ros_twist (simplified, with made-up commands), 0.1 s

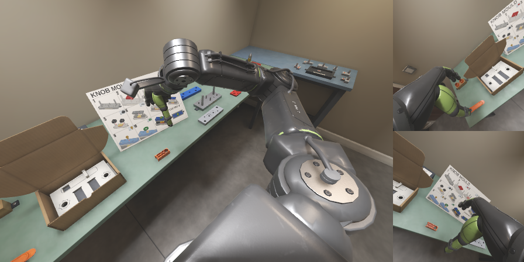R 443 -198 1129, 9 0 -100, 100 0 9, 96, tips 15 -12 123, 23 106 124, 6 106 125, -10 39 68, -21 38 61. L 421 269 1213, 1 1 -100, -100 -1 -1, 79, tips 15 1 124, 24 -91 126, 6 -95 125, -10 -40 66, -21 -39 60. Base. Head -40 46. Camera 84 -52 1425, 53 -45 -72, -64 -77 0

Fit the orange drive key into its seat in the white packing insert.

right_twist: {linear: {x: 0.000, y: 0.000, z: 0.000}, angular: {x: 0.00, y: 0.00, z: 0.00}}
right_gripper: {position: 0.096}
right_thumb: {thumb_x: 0.000, thumb_y: 0.000, thumb_z: 0.000}
right_index: {index_x: 0.000, index_y: 0.000, index_z: 0.000}
right_middle: {middle_x: 0.000, middle_y: 0.000, middle_z: 0.000}
right_ring: {ring_x: 0.000, ring_y: 0.000, ring_z: 0.000}
right_little: {little_x: 0.000, little_y: 0.000, little_z: 0.000}
left_twist: {linear: {x: 0.006, y: 0.107, z: -0.184}, angular: {x: 0.12, y: -0.09, z: 0.07}}
left_gripper: {position: 0.058}
left_thumb: {thumb_x: 0.000, thumb_y: -0.047, thumb_z: 0.000}
left_index: {index_x: -0.001, index_y: 0.044, index_z: 0.000}
left_middle: {middle_x: 0.000, middle_y: 0.040, middle_z: 0.000}
left_ring: {ring_x: 0.000, ring_y: 0.000, ring_z: 0.000}
left_little: {little_x: 0.000, little_y: 0.000, little_z: 0.000}
cmd_vel: {linear: {x: 0.000, y: 0.000}, angular: {z: 0.00}}
head: {pan: 0.00, tilt: 0.00}
